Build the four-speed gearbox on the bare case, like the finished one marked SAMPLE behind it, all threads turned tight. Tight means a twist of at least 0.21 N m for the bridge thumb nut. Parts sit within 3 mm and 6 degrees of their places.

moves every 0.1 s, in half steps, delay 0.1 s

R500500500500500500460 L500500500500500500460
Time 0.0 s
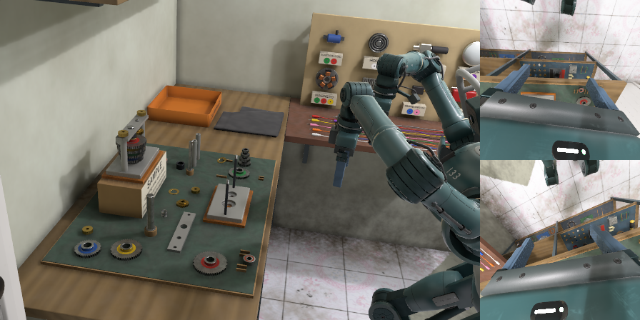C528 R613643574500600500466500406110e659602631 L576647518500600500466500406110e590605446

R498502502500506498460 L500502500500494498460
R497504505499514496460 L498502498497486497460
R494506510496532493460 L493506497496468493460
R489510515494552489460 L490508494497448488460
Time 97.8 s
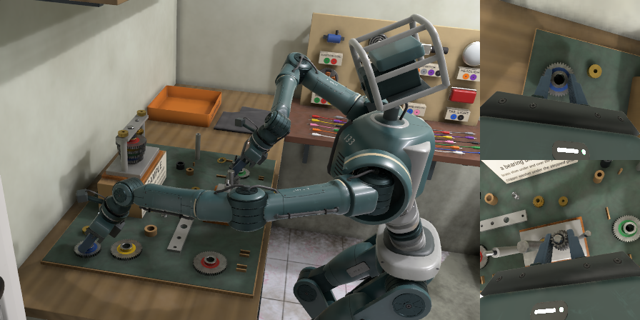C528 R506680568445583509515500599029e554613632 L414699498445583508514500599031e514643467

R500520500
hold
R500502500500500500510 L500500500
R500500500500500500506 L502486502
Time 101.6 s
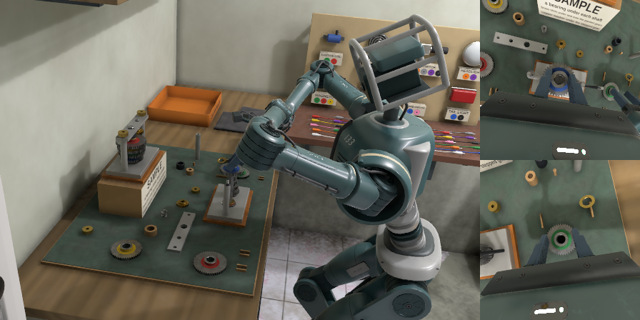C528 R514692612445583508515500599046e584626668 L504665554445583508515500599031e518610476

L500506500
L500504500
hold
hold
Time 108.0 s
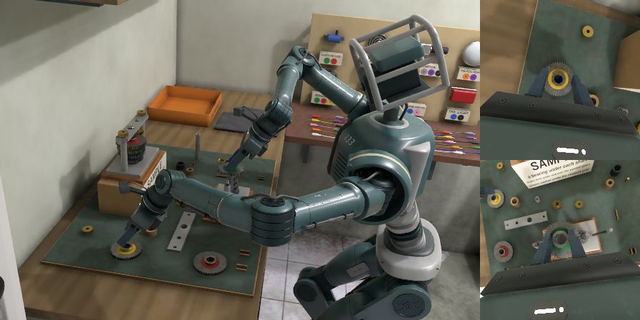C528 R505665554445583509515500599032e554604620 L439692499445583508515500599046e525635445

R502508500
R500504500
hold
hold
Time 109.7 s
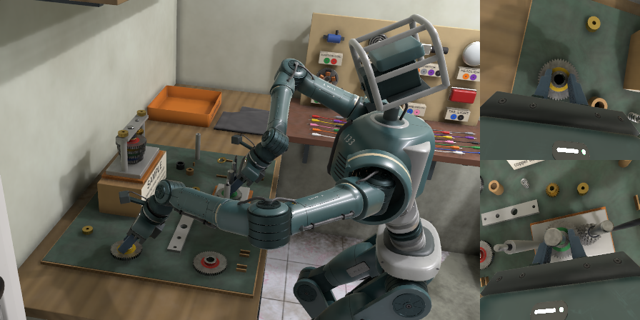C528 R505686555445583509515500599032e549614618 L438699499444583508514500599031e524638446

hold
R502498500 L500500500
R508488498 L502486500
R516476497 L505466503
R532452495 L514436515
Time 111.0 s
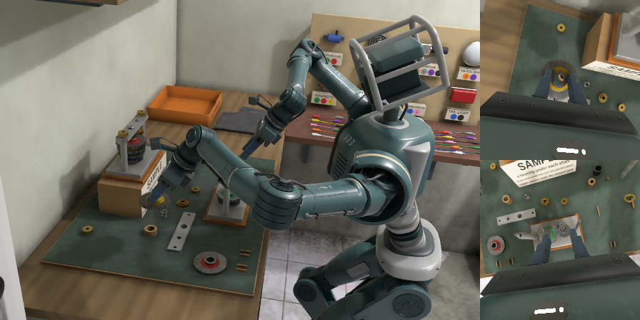C528 R514660568445583508515500599038e562601635 L457666515445583508515501599031e526625446

R443512603e533528566 L573434564
R445512602 L579448569502500500500
R445512602 L583464572e492460539
R444512600 L588486573e490464547
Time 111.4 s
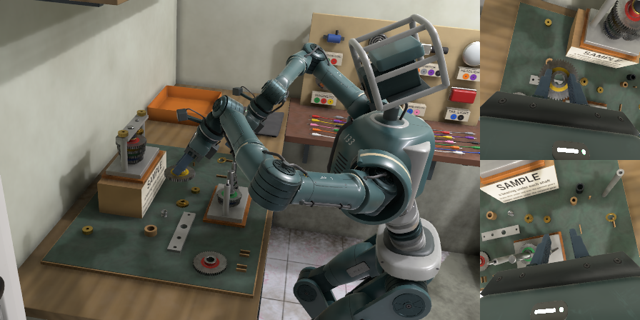C528 R502662589445583508515500599038e569608650 L472653527445583508515500599031e525617452

R442512601 L590504572e485470554
R444512600 L587518571e483478561
R444512600 L585530569e480484568
R446512600502502502500 L578536567e483486571
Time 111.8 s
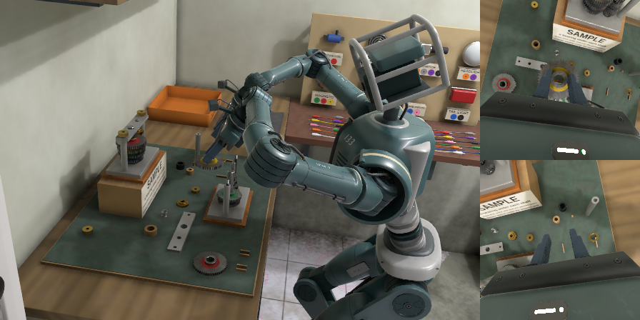C528 R491665610445583508515501599038e574614658 L490653542445583508514500599031e522610463

R446512598 L567536555
R452520588 L542534534
R461528572 L518530515
R477532542 L503518503
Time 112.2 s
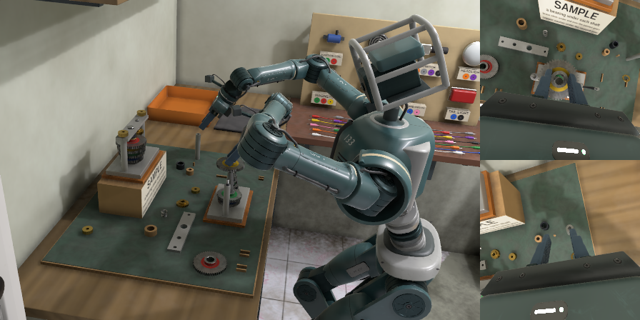C528 R480668631445583509516500599038e576620661 L504660553445583508514500599031e519609476

R491530516
R500518502
hold
R500500498
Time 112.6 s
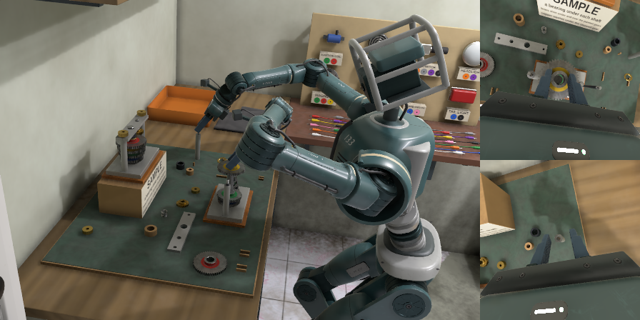C528 R477673636445583509516500599038e575624662 L504663554445583508515500599031e518610477

hold
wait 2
L502500500
L502504500
L502506500
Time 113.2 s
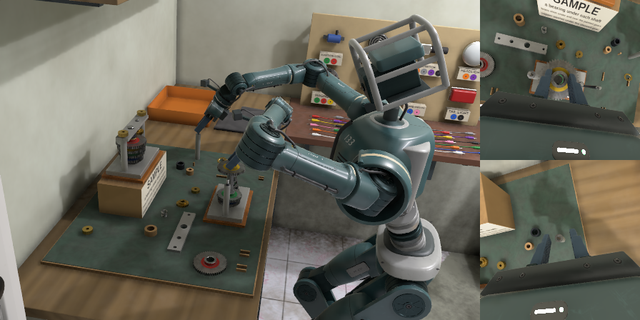C528 R477674636445583509516500599038e575624662 L504663554445583508515500599031e518610477

L500508500
L500508500
L500508500
hold
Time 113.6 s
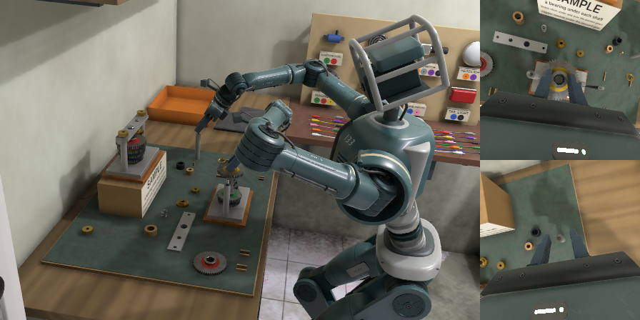C528 R477674636445583509516500599038e575624662 L504665554445583508514500599031e518611477

hold
hold
R500508500500500500489 L502510500
R500518498 L502522500
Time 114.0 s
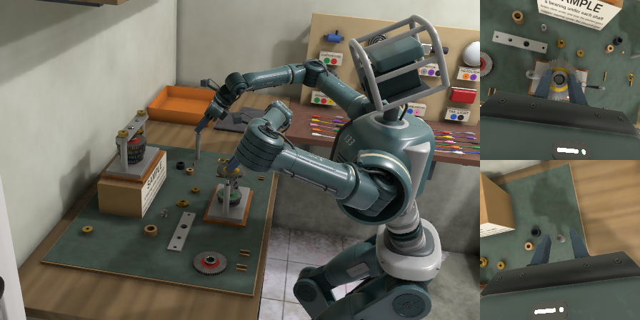C528 R477674636445583509516500599036e575624662 L504666554445583508515500599031e518611477

R497532497 L500540500
R497538495 L500550500
R497536495e493508497 L502554500
R497526497 L502546500
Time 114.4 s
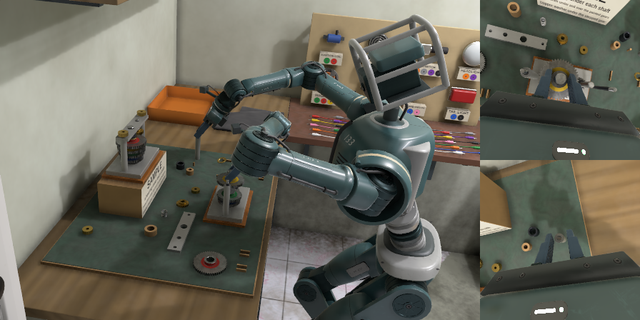C528 R476680635445583509516500599027e574626661 L504675554445583508514500599031e516615478

L502532500
R500504500 L502518500
hold
hold
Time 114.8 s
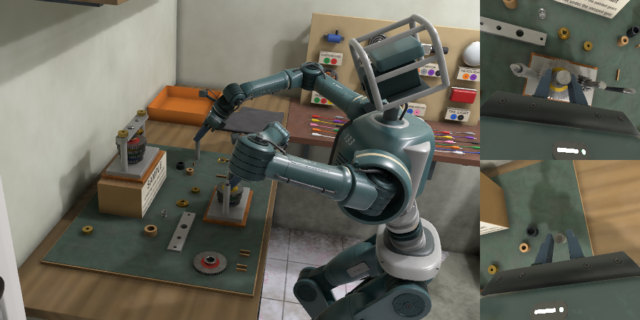C528 R476683635445583509516500599027e573626661 L504681554445583508514500599031e514619479

R502500500500500500474 L500498500
hold
hold
hold
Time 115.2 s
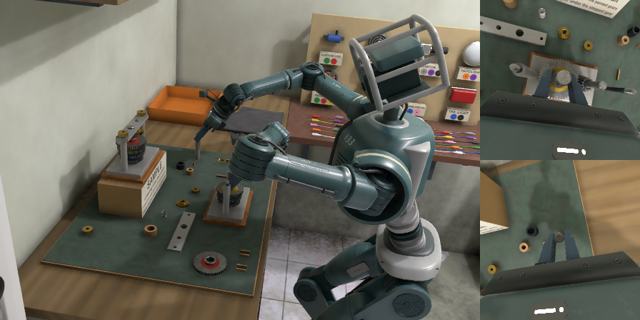C528 R476683635445583509516500599017e573626661 L504681554445583508514500599031e514619479

L500498500500500500510
L500498500500500500507
hold
hold
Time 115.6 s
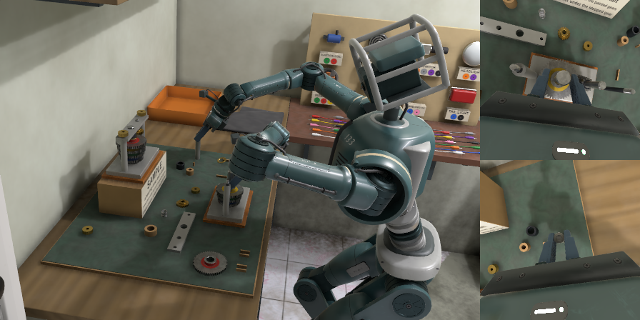C528 R476683635445583509516500599017e573626661 L504681554445583508514500599038e514619479

L502500500
L508492498
R500496500 L514480499e506482499
R500486500 L528458496e512468497
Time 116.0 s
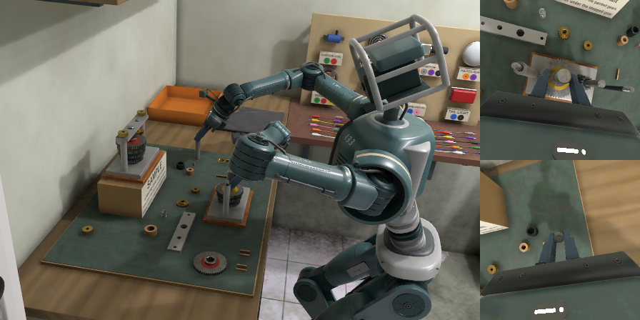C528 R476683635445583509516500599017e573626661 L505680554445583508514500599038e515618479

R500470498 L539438493e516460497
R506446490 L548424485e520452489
R513430475 L550422475500498500508e522454481
R530432448 L535440447500494500500
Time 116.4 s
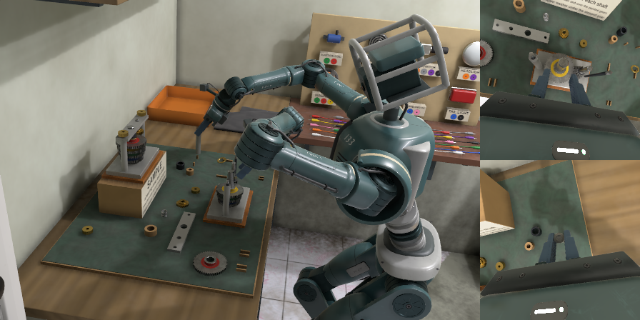C528 R477675634445583509516500599017e574624661 L514666551445583508515500599038e518610478

R542442423 L515464421500490500500
R548448410 L490498408500488498500
R550450409 L473524408500490498500
R548454414e497458478 L464540410498490500500
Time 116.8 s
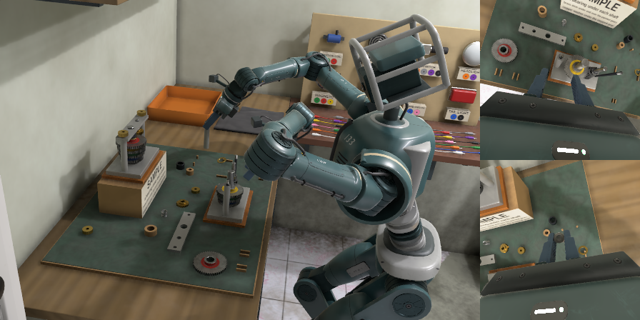C528 R485662618445583509516500599017e575617659 L516661535445583505508500600046e522608464

R550452413e496454472 L460544413498488500500
R552452413 L461546414500488500500
R552452411 L461546414500490500500
R550450413498500500500 L461544414500490500500e555550424
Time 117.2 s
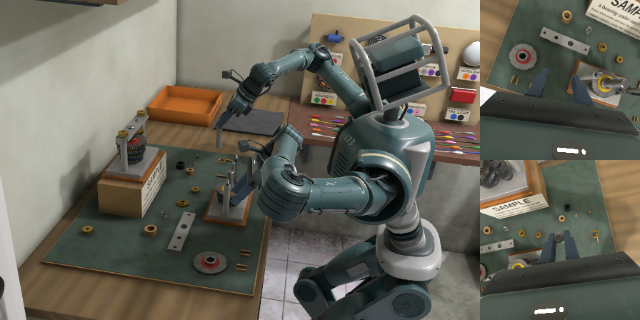C528 R496653600445583509516499599017e574608654 L507671517444583500500500600046e529620445

R550452413 L461544414498490500500e560548427
R550460419 L459544415498490502500e563546435
R542472429 L461546416500490502500
R527494455 L468550429500490500500
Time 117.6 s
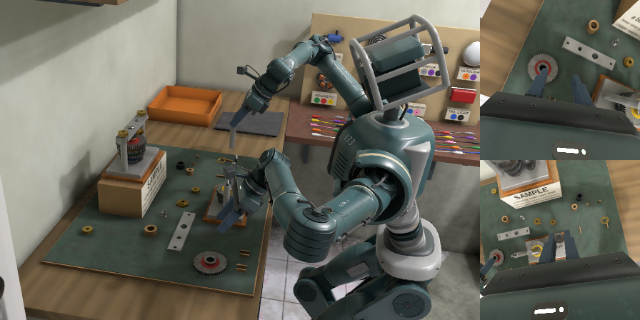C528 R506643582444583509516500599017e571599645 L499680499444583496493500600046e541630429

R512514481 L476552446500492500500
R502516498 L486542472
L496530491
L500516500
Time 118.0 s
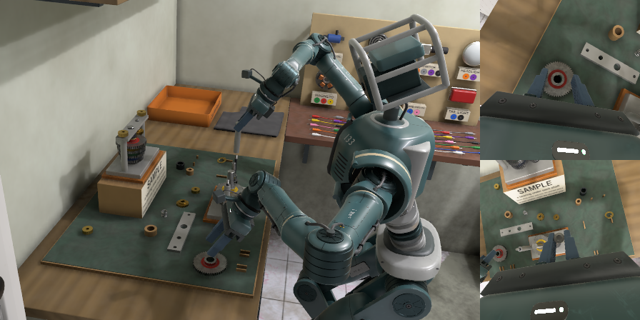C528 R509645578445583509516500599017e570597641 L494690490444583494489500599046e550637423

R500500500 L500506500
hold
hold
R500502500
R500504498
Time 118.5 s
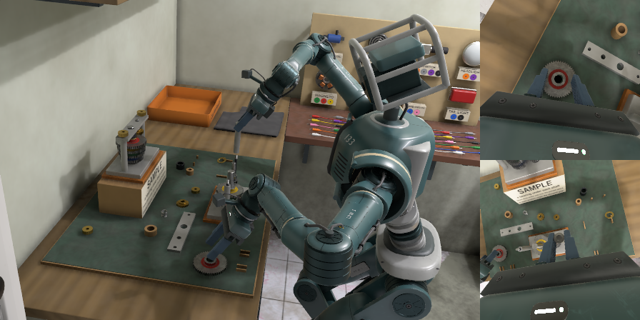C528 R509645578445583509516500599017e570597641 L494691489444583494489500599046e550638423

R500508498
R500508498
R502510500
R502510500
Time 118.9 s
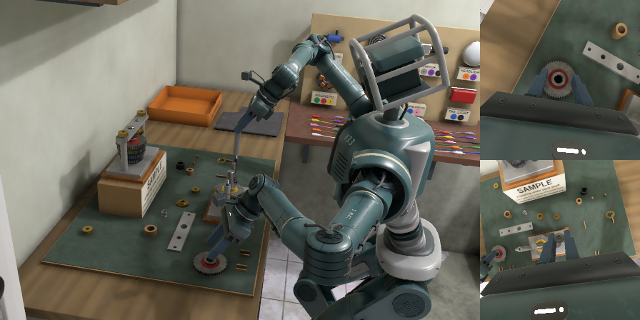C528 R509646578445583509516500599017e569598641 L494691489444583494489500599046e550638423

R500508500
R498508500
R500506500
hold
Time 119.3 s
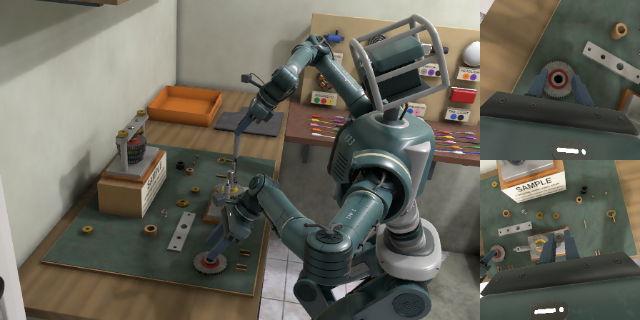C528 R509648578445583509516500599017e569598641 L494691489444583494489500599046e550637423

hold
hold
R500512500 L500508500500500500495
R500528500 L498516500
R500550500 L498526500
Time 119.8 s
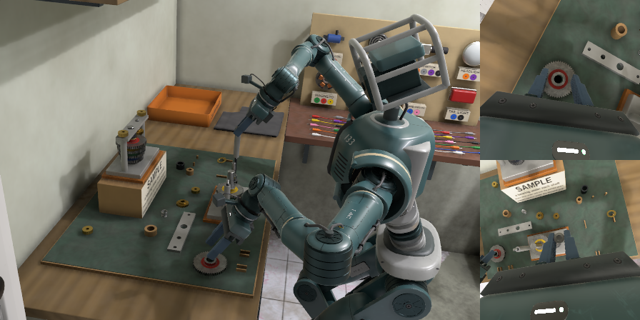C528 R509649578445583509516500599017e569599641 L494691490444583494489500599045e550638423

R500566500e486520501 L498534502
R500574500e484522500 L498532502
R502574498e481526498 L498522500
R502570500e479528498 L500514500
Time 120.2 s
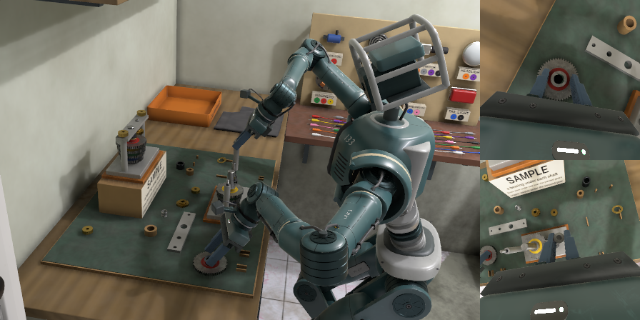C528 R509662578445583509516500599017e566603642 L494698490444583494489500599041e548639423

R500564500e481526498 L500510500500500500460
R500544500 L500506500
R502526498
R500510498
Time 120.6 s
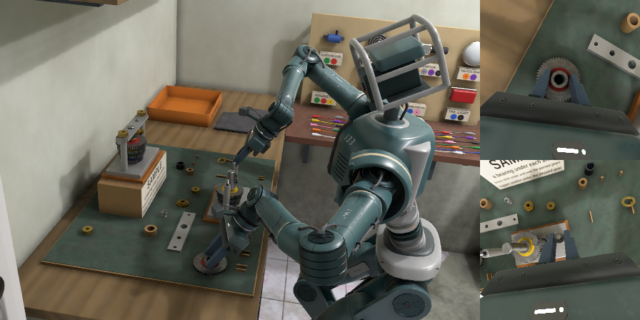C528 R509675578445583509516500599017e562608641 L494699490444583493488500599033e548639424

R500504498500498500510
R500500498500498500507
hold
hold
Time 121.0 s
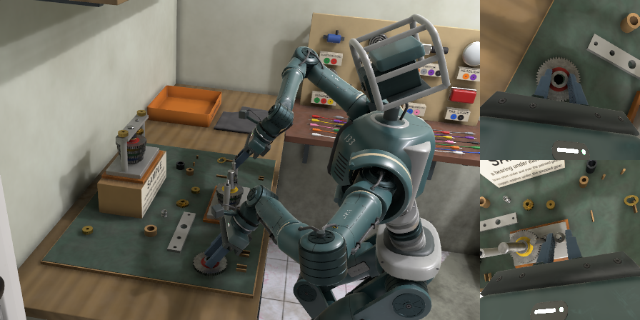C528 R509676578444583509515500599024e561609641 L494699490444583493488500599031e548639424

R500496500 L500502500
R500486500 L500490500
R498470502 L500470502
R501442504 L501442516500502500500
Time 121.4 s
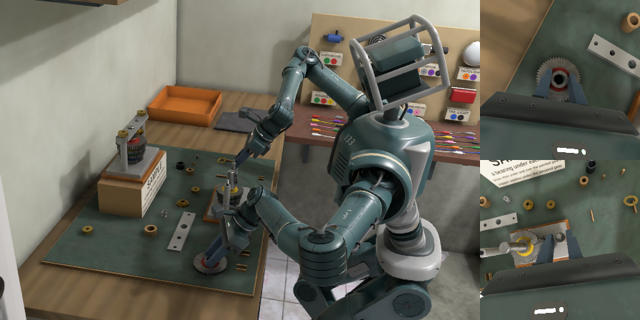C528 R509675578445583509515500599024e562608641 L494699490445583493488500599031e548639424

R504418507500498498500 L505422532500504500500
R512412526499492494500 L506410548500506500500e468460523
R521428549498486492500 L509406557500506502500e460450533
R532476571500480490500 L508404564498506502500e454444543
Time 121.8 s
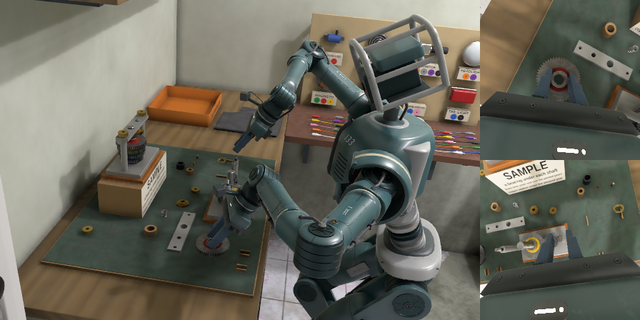C528 R510660580446584507513500599024e568603644 L495685495445583495491500600031e545634426

R534528581499476486500 L510406565498508500500e457446544
R525560585500476484500 L509410568500508500500e460442552
R511566586501476485524 L510416572500508502500e463442557
R494566583501476487500 L511424577500508502500e463442565
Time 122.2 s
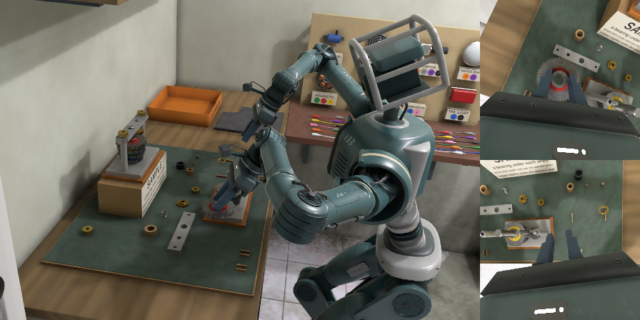C528 R516662596453588498497500600024e581610660 L497666509445583498497500600031e536623436

R480564584503478487500 L515434587500510500500e463444574
R463562584503478487500 L515454597500512500500e463448584
R454558580504478489500 L516478601500512500500e464460588
R448556579504480489500 L517504605500512500500e463474592
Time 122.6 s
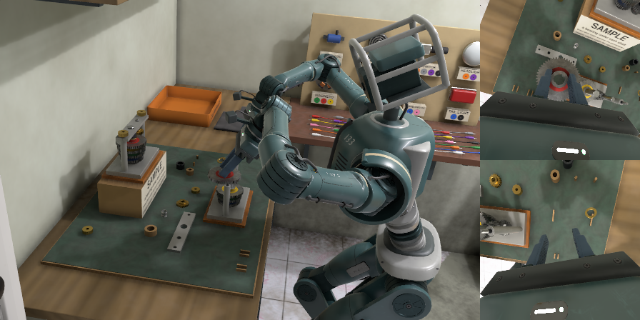C528 R512675613463592492481501598048e587621668 L500652527444583502504501600031e528611451

R445554576504480491500 L518526600500512502500e467486591
R451556566504482491500 L516538591502512502500e471498584
R460558552505486493500 L514540575502510500500e477504571
R476548530 L508536545
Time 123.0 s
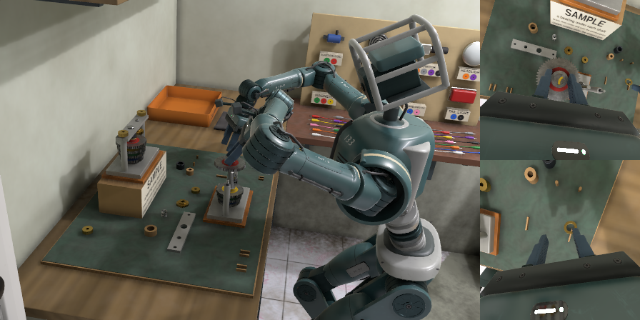C528 R502687628471595489467501594048e584627668 L503656548444583506512500599031e521607470

R490536510 L504530518
R500518502 L502516502
R502506500500498500500
hold
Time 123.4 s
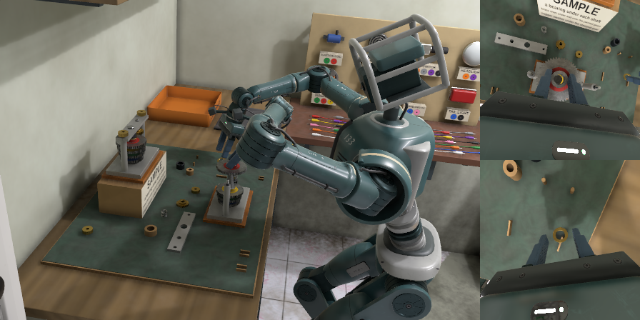C528 R498695632473596490464500593048e581631667 L505663554445583508514500599031e518609477

hold
L500498498
hold
L500498500
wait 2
L500502500
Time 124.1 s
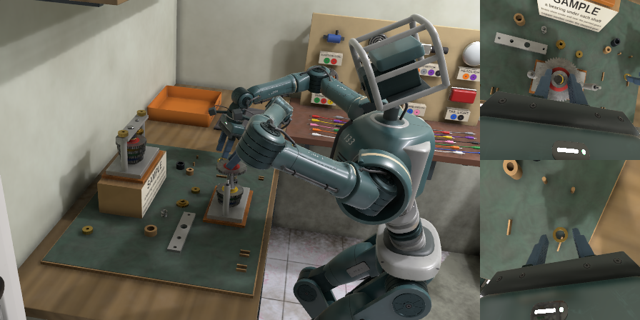C528 R498695632473596489463500593048e581631667 L504663554445583508514500599031e518609477

L500504500
L502506498
L502506498
L500508500
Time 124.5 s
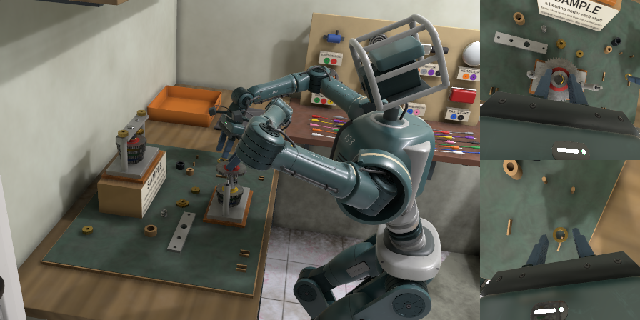C528 R498695632473596489463500593048e581631667 L504664554445583508514500599031e518610477

L500508500
L500506500
L502506500
hold
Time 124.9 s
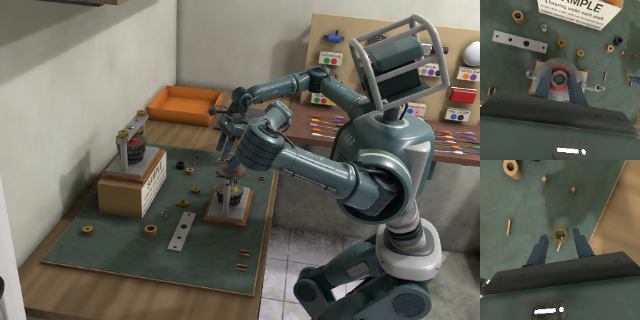C528 R498695632473596489463500593048e581631667 L504666554445583508514500599031e518611477

hold
hold
R500506498500500500495 L500510500
R500514498 L500524500
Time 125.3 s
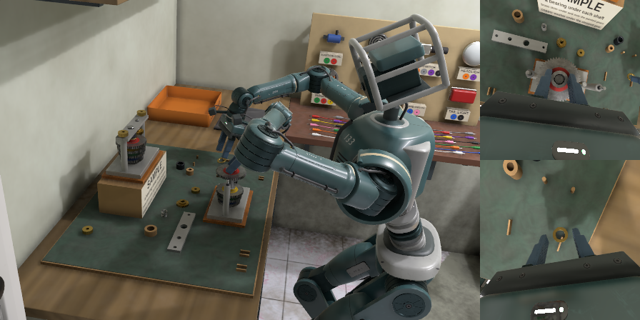C528 R498695632473596489463500593047e581631667 L504667554445583508514500599031e518611477

R500524498 L500540500
R500530498 L502546500
R500528498 L502538500
R500520498 L500522500
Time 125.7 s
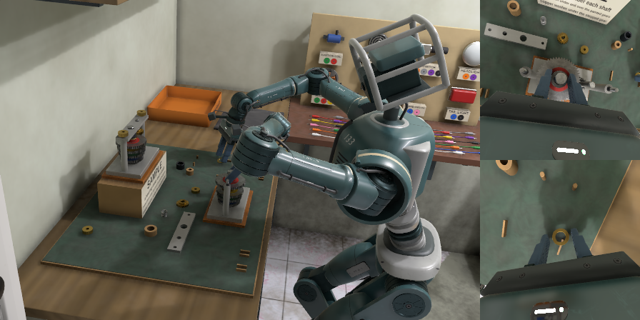C528 R498700632473596489463500593043e580633667 L504675554445583508514500599031e516615478

R500514498 L502508500
R500512498 L500502500500500500510
L500500500500500500506
hold
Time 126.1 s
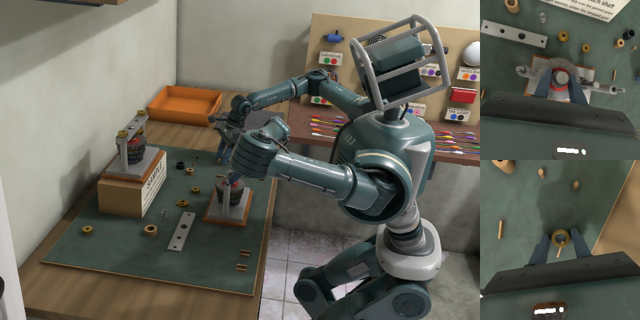C528 R498702632473596489463500593043e580634667 L504677554445583508514500599036e515617479

hold
R500512500500502500460
R500512500500502500460 L500488500e506486499
R500512500502500500460 L498472500
R500512502502500500466 L496444501
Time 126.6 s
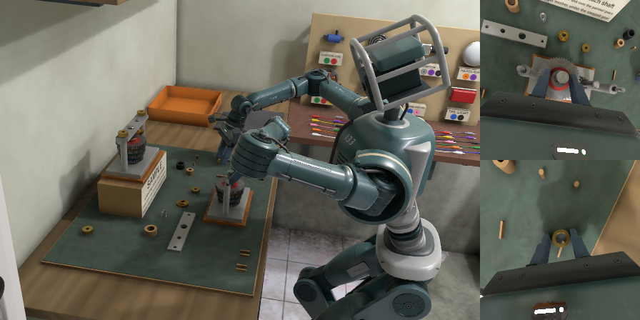C528 R498702632473596489464501593034e580634667 L505676553445583508514500599037e516616478

L489422496
L473410490498502500500
R500508502 L451416480498504500500
R500494502 L426446469500506500500
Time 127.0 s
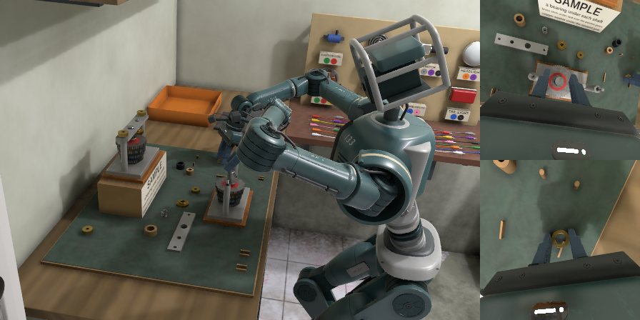C528 R498702631473596489464501593033e580634667 L502662552445583508515500599037e519610475

R500476498 L407478459500508500500
R500446482500504502500e503470497 L402506454500510500500e507526447
R502426463499508504500 L402522454500510500500
R504418446497510507500 L404530454500508502500
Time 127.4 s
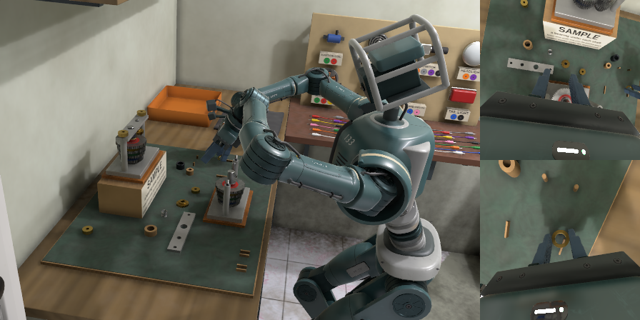C528 R498697630472596489465500594033e580631667 L485655545446583511520500598037e521612464

R504416434497512507500 L406534455500508502500
R504414427497514507500 L416540461500506502500
R504416427498514509500 L432544470500506500500
R506420427498514509500e486450474 L461540482
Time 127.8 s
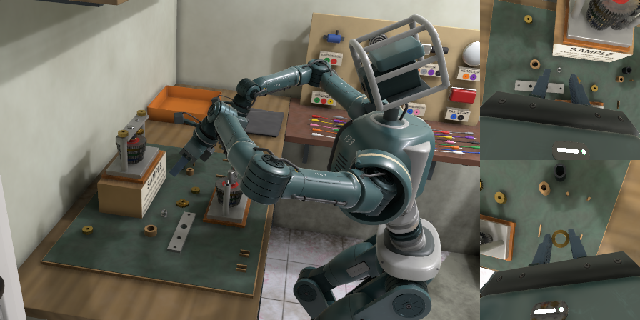C528 R499679617467594491473500596033e579623664 L465662536446583514526500597037e521620458

R507422423498514509500 L486532493
R508428416498516509500 L500518500
R507438412496516509500
R508450406496518511500
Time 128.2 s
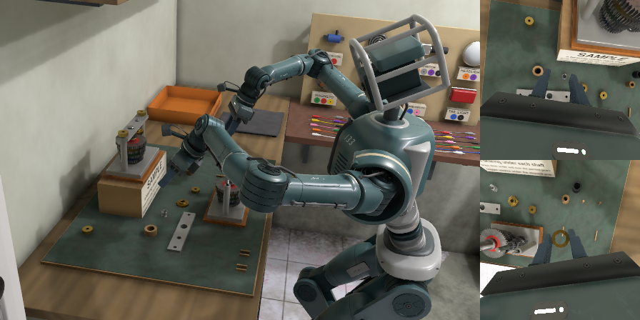C528 R501663601460591494484500599033e575613658 L460669534446583515527500596037e520624457

R509466402498518511500e466454438
R510488397498520511500e461456427
R510506395499520513500
R512520395499520513500
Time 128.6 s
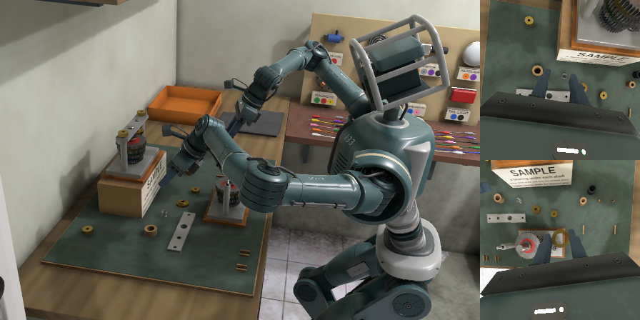C528 R502656581453588499497500600033e568604645 L460669534446583515527500596037e520624457

R510528397501518512500
R510534408500518510500
R507536423500516508500
R506536454
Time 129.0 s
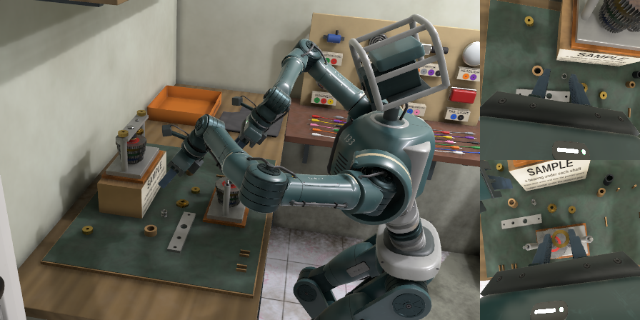C528 R504661560446584506511499599033e559600626 L460669534446583515527500596037e520624457

R502530481498504502500
R499518496
R500506500
hold
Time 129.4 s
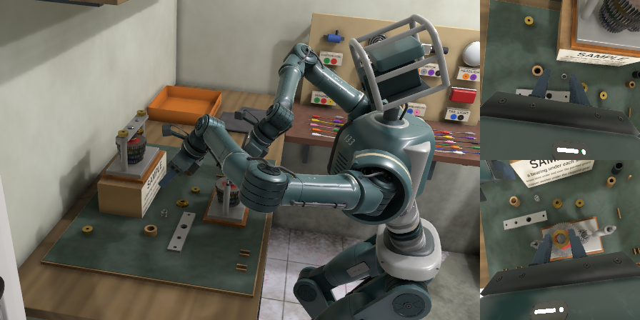C528 R505667554444582509516500599033e555601618 L460669534446583515527500596037e520624457

hold
R500500500
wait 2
R500502502499500488500
R498506502497500476500
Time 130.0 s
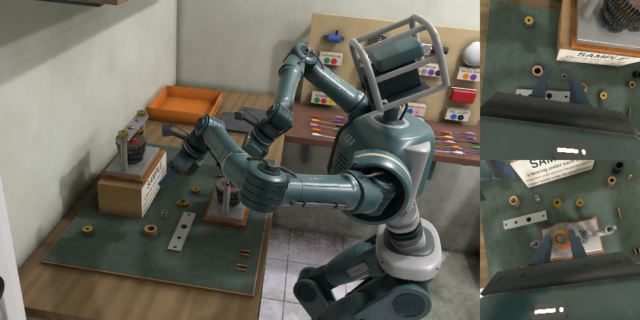C528 R505667554445583509516500599033e555601619 L460669534446583515527500596037e520624457

R498508502495500470500
R498510502496500474500
R500506500497500484500
R502504500499500494500e500500498
